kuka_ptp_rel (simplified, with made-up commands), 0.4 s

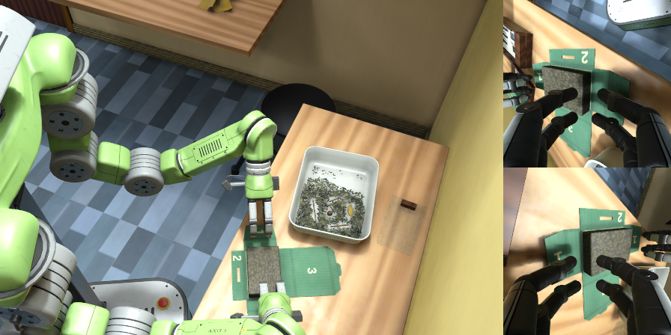R joints 11 -17 71 59 157 153 33, 482 -125 838, 1 60 -80, 2 80 60, 24, tips 18 -20 147, 18 20 147, -18 20 147, -18 -16 146. L joints 2 -12 56 75 156 154 41, 473 62 836, -1 -60 -80, 2 80 -60, 24, tips 18 20 146, 18 -20 147, -18 -20 147, -18 14 145. Torso joints 592. Base. Camera 410 -546 1907, 4 60 -80, 100 -8 0

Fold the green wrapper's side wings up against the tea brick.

R: PTP_REL {A1 2.30, A2 0.24, A3 -0.35, A4 -1.67, A5 -0.45, A6 0.10, A7 -3.11}
R: GRIP(24.6)
L: PTP_REL {A1 2.28, A2 -0.36, A3 0.23, A4 -1.54, A5 -0.81, A6 0.60, A7 -3.28}
L: GRIP(24.8)
L: SET_ring({ring_x 0.0, ring_y 1.3, ring_z 0.2})
